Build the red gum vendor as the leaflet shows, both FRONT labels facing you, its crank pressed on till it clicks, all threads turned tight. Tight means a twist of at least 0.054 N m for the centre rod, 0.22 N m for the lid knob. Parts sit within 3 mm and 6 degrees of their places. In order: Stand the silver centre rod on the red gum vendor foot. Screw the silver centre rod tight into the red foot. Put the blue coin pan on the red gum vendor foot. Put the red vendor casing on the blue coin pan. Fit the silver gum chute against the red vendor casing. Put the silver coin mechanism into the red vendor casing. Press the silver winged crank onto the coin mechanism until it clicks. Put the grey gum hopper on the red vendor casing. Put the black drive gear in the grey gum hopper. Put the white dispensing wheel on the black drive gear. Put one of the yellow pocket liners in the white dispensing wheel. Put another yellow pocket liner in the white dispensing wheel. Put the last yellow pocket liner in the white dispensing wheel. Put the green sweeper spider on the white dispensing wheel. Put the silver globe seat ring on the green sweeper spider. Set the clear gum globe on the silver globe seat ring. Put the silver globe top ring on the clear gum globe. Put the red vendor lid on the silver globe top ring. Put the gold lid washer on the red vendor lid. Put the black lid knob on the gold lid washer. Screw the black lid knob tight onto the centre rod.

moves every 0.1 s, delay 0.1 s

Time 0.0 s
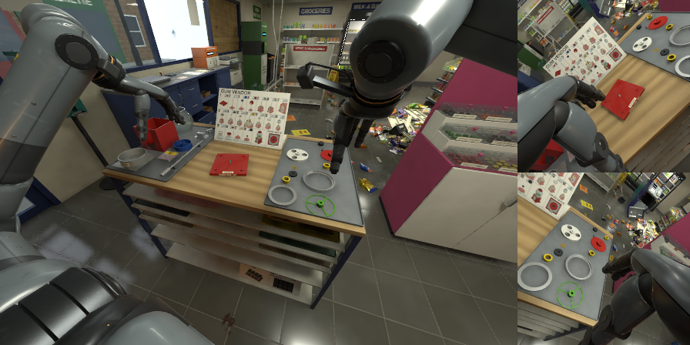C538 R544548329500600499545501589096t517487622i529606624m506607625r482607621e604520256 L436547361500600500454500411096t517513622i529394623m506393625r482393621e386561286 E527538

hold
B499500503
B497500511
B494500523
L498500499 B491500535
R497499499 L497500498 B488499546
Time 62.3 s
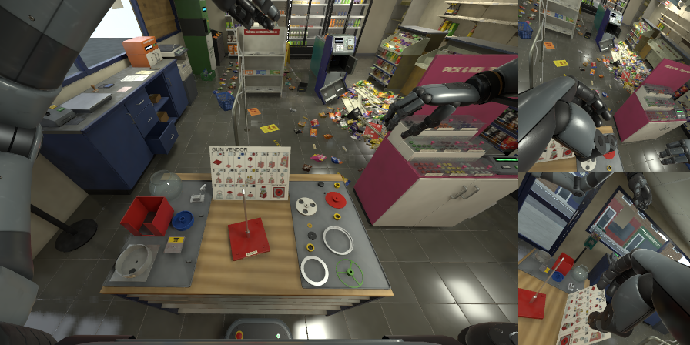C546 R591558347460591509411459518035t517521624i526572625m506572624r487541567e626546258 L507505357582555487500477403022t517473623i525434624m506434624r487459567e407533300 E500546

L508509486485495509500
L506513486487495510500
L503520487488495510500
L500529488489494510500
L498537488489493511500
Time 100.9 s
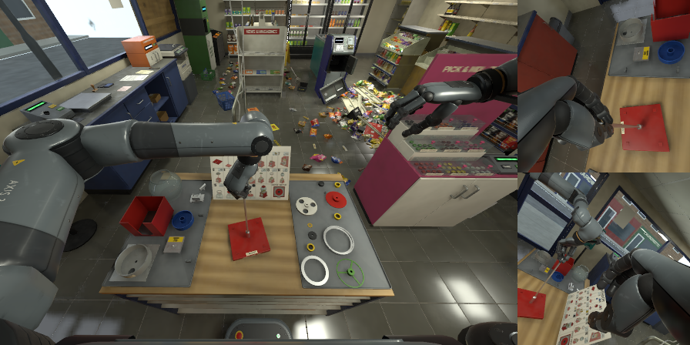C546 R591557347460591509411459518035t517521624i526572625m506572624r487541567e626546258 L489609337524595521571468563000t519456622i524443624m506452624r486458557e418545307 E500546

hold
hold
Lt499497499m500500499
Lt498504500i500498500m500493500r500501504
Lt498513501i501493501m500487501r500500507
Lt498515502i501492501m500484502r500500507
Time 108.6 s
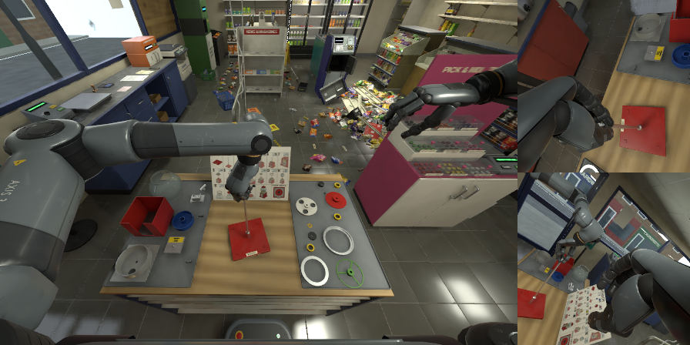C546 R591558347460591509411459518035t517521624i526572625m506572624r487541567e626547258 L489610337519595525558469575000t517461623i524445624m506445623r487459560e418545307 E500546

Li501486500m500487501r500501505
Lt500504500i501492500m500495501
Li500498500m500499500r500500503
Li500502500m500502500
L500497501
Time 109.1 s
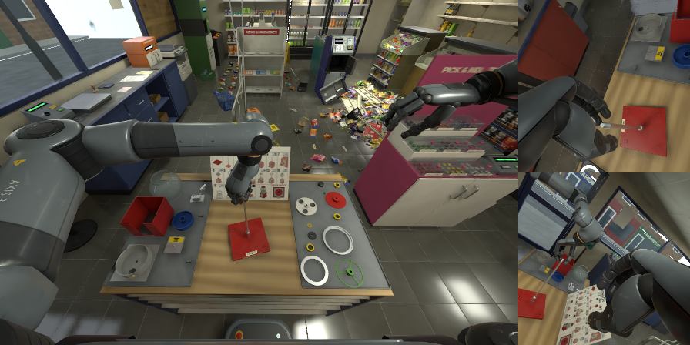C546 R591558347460591509411459518035t517521624i526572625m506572624r487541567e626547258 L489610337519595525558469575026t517473624i526431625m506431625r487460566e418545307 E500546

L499493501
L498486500
L495480498
L486478497
L477480496
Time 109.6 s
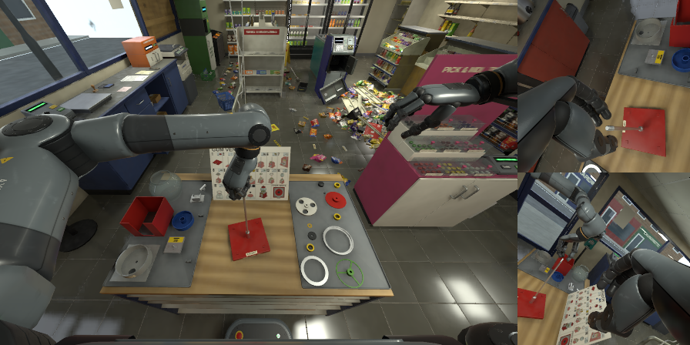C546 R591558347460591509411459518035t517521624i526572625m506572624r487541567e626547258 L487603337519595525558469575024t517474624i525433624m506433625r487460567e417543307 E500546

L470483495
L467486495
L473491496e479491485
L484494497
L494497498
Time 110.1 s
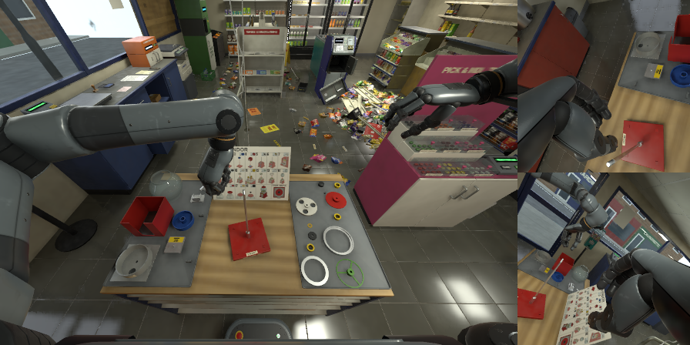C546 R591558347460591509411459518035t517521624i526572625m506572624r487541567e626547258 L473595335519595525558468575024t517474624i525433624m506433625r487460567e405538299 E500546

hold
hold
hold
hold
hold
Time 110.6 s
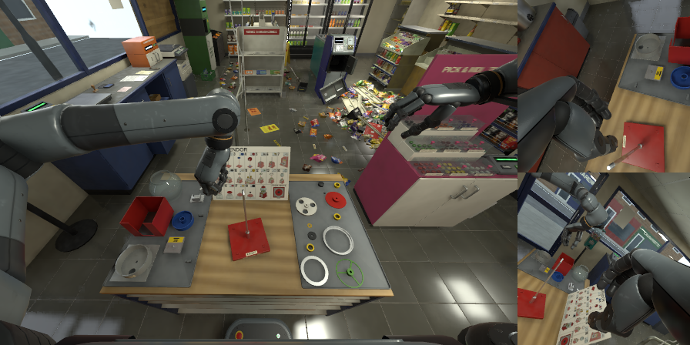C546 R591558347460591509411459518035t517521624i526572625m506572624r487541567e625547258 L472595334519595525558469575024t517474624i525433624m506433625r487460567e403537298 E500546

L498500500
hold
L500500501
hold
hold
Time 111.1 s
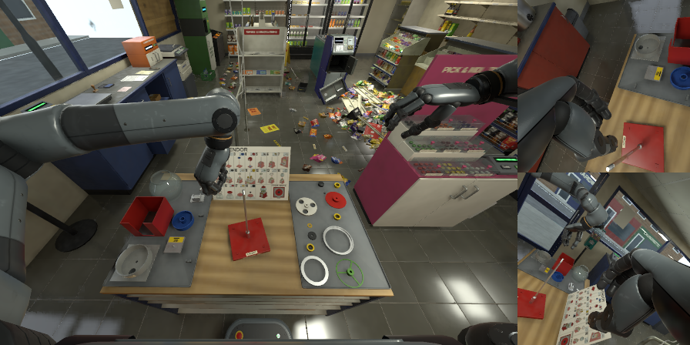C546 R591558347460591509411459518035t517521624i526572625m506572624r487541567e626547258 L471595335519595525558469576024t517474624i525433624m506433625r487460567e403537298 E500546

hold
hold
L499499501500496499500
L497497504500490496500e495506497
L494494508499483494500e490511494
L491492511498476492500e488513492
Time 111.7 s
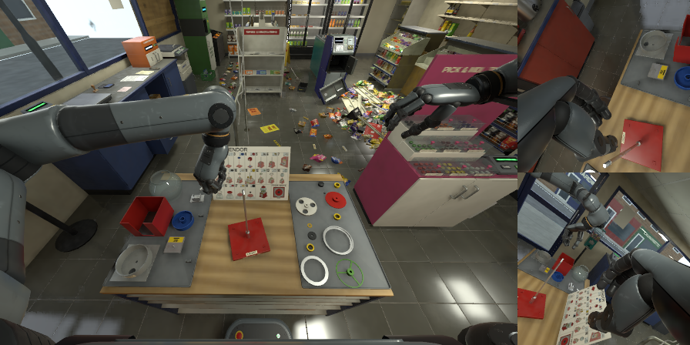C546 R591558347460591509411459518035t517521624i526572625m506572624r487541567e625547258 L471594336520594527548467581024t517474624i525433624m506433625r487460567e402538297 E500546

L487490513497469490500e485516489
L481487515495464489500e482518485
L474485516493459488500e480518481
Re500503501 L467483516491456487500e479517478
L461480515488454487500e480516476
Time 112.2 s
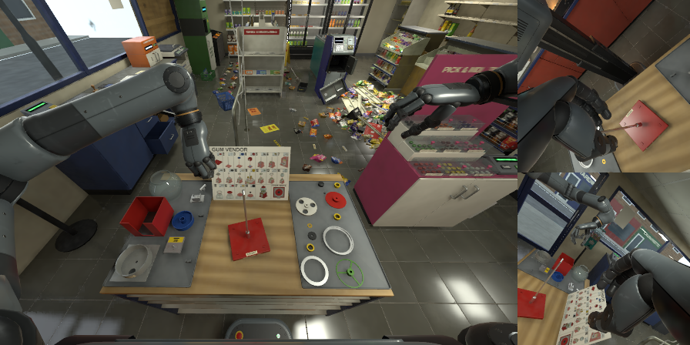C546 R591558347460591509411459518035t517521624i526572625m506572624r487541567e626546258 L461587344519593531480473594024t517474624i525433624m506433625r487460567e394547291 E500546

L456479513486454487500e480514474
L452478510484455486500e481513472
L449475507483456485500e482512470
L450474503483459486500e484506471
L452474500483464486500e487505474
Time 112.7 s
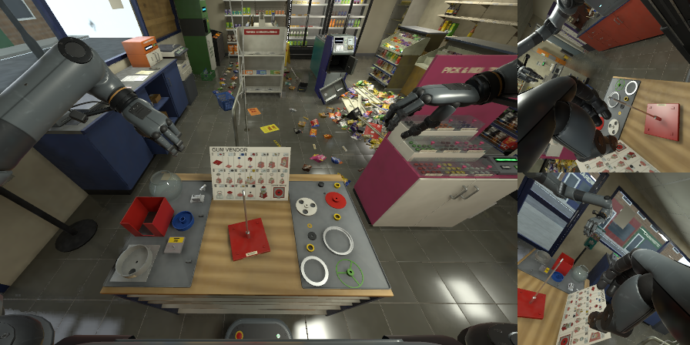C546 R591559347460591509411459518035t517521624i526572625m506572624r487541567e626547258 L435574350521596519412511546024t517474624i525433624m506433625r487460567e383555276 E500546

L455474499485469486500e489503475
L461476497487474488500e491500478
L469479496489479490500e493498482
L476483497491484492500e495498486
L483488498494490494500e497499491
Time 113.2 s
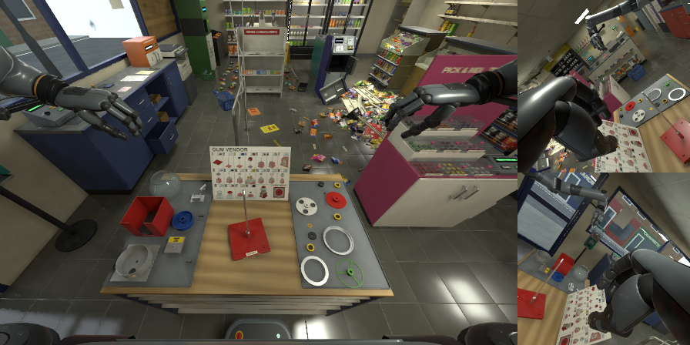C546 R591558347460591509411459518035t517521624i526572625m506572624r487541567e626547258 L414561348536593510408537490024t517474624i525433624m506433625r487460567e377555263 E500546

L492494499497495497500e499502496
Le500502499
L500500500500500500500
hold
hold
hold
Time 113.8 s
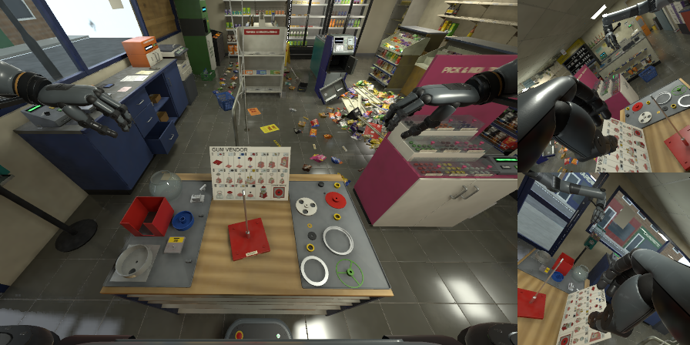C546 R591559347460591509411459518035t517521624i526572625m506572624r487541567e626547258 L411558348540591509410541482024t517474624i525433624m506433625r487460567e376555261 E500546

hold
L501500500
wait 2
R500502501500502499500
R501506502500504498500t500501500i500499500
R501511504500507497500t500505500i500497500m500498500r500500499
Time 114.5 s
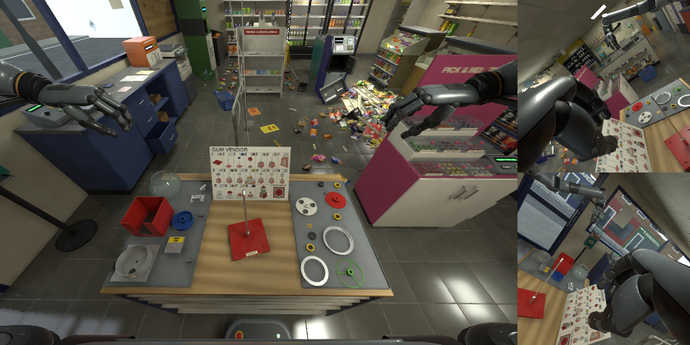C546 R591559348461591509411459519035t517521624i526572625m506572624r487541567e626547258 L411558348540591509410541482024t517474624i525433624m506433625r487460567e376555261 E500546

R502514506499510496500t500501500i500499500m500499500r500499500
R503520508499513494500
R503524510499515493500r500500501
R503525511500516493500
R503525511500516493500
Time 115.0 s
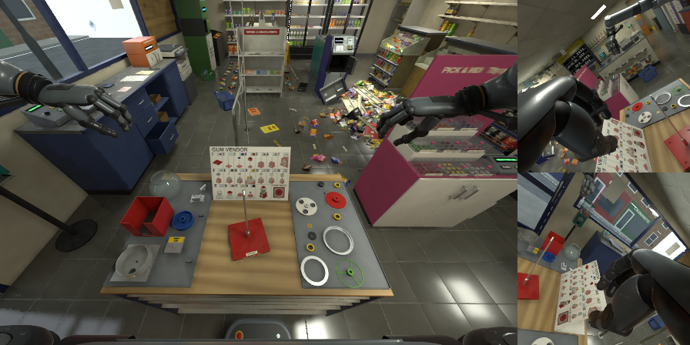C546 R592568352471595514413468538032t517522624i526571625m506571624r487540567e627544252 L411558348540591509410541482024t517474624i525433624m506433625r487460567e376555261 E500546

R503525511501516492500
R503527511502517491500
R504528510503516490500
R504527510504515490500
R504527510505515489500
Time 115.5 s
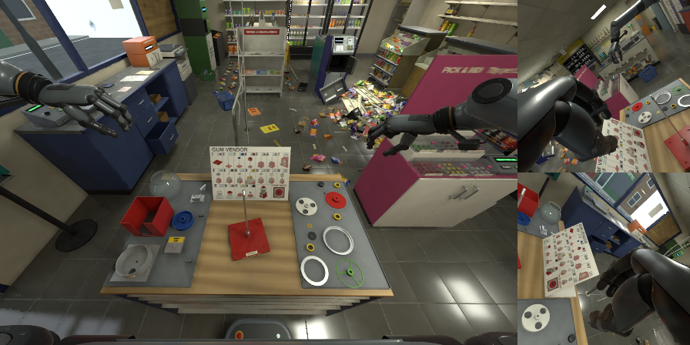C546 R595583358492597522424480562032t517522624i526571625m506571624r487540567e627537247 L411558348540591509410541482024t517474624i525433624m506433625r487460567e376555261 E500546

R503526509506513489500
R500524508507511490500
R499523508508509490500
R497522507509507489500
R494522507510506489500
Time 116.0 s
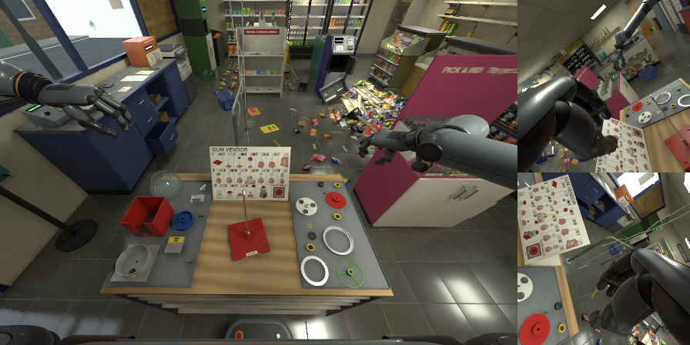C546 R597597363517594531437486577032t517522624i526571625m506571624r487540567e627538246 L411558348540591509410541482024t517474624i525433624m506433625r487460567e376555261 E500546

R492522507512504489500
R489523507513502488500
R487522506514499488500
R483522505514497488500
R480520504513494489500
